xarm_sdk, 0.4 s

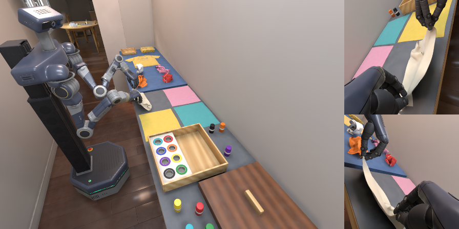R 442 -109 99, 32 24 -92, 72 56 40, 0, tips 14 46 123, 22 52 126, 1 51 126, -12 47 122, -27 49 110. L 456 113 98, 0 0 -100, -71 71 0, 0, tips 16 -46 123, 20 -61 125, 4 -55 125, -12 -52 122, -27 -54 109. Base. Camera 334 -1105 750, 28 73 -63, 93 -36 -1
right.set_servo_cartesian([441.6, -108.9, 98.9, 156.4, 0.2, 127.7])
right.set_gripper_position(0)
right.move_thumb(13.6, 45.6, 123.4)
right.move_index(22.0, 51.8, 126.1)
right.move_middle(1.5, 51.1, 126.3)
right.move_ring(-12.3, 47.3, 121.9)
right.move_little(-27.2, 49.4, 109.5)
left.set_servo_cartesian([456.5, 113.1, 97.6, 179.9, -0.2, -135.1])
left.set_gripper_position(0)
left.move_thumb(16.0, -46.0, 123.3)
left.move_index(19.5, -60.7, 125.0)
left.move_middle(3.7, -54.7, 125.3)
left.move_ring(-12.4, -52.2, 121.8)
left.move_little(-27.1, -54.0, 109.2)
base.move(0.0, 0.0, 0.0)

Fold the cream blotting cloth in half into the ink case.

right.set_servo_cartesian([457.3, -108.4, 131.1, 166.3, 0.2, 131.8])
right.set_gripper_position(3)
right.move_thumb(19.8, 79.1, 103.4)
right.move_index(18.5, 28.9, 114.9)
right.move_middle(5.2, 38.2, 119.5)
right.move_ring(-12.3, 47.8, 121.8)
right.move_little(-27.0, 49.4, 109.5)
left.set_servo_cartesian([468.1, 113.2, 128.4, 179.9, -0.2, -135.1])
left.set_gripper_position(4)
left.move_thumb(20.1, -79.4, 103.5)
left.move_index(20.0, -42.0, 117.8)
left.move_middle(4.6, -43.6, 120.0)
left.move_ring(-12.4, -52.0, 121.7)
left.move_little(-27.0, -54.0, 109.2)
base.move(-0.1, -0.1, 0.0)
